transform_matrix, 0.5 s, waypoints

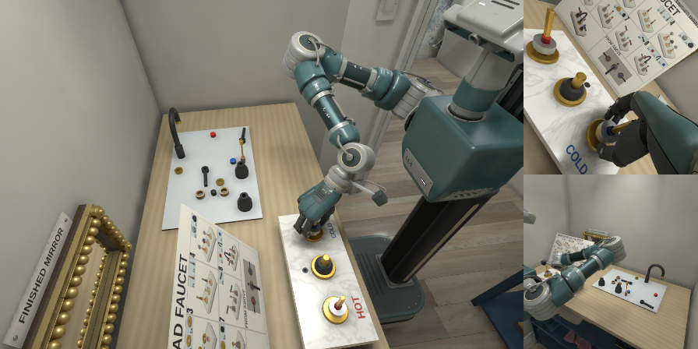R 393 89 82, 1 -1 -100, 92 40 0, 39, tips 15 19 124, 24 73 126, 6 73 126, -10 43 56, -22 42 51. Base. Camera 566 456 717, -7 -67 -74, -99 12 -2
matrix: -0.398 0.917 0.007 0.393 0.917 0.398 -0.011 0.089 -0.013 0.002 -1.000 0.082; gripper: 0.039; thumb: 0.015 0.019 0.124; index: 0.024 0.073 0.126; middle: 0.006 0.073 0.126; ring: -0.010 0.043 0.056; little: -0.022 0.042 0.051
base: 0.000 0.000 0.000

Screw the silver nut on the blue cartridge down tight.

matrix: -0.933 0.359 0.003 0.392 0.359 0.933 -0.013 0.088 -0.007 -0.012 -1.000 0.081; gripper: 0.040; thumb: 0.015 0.020 0.124; index: 0.024 0.075 0.126; middle: 0.006 0.074 0.126; ring: -0.010 0.040 0.064; little: -0.021 0.040 0.058
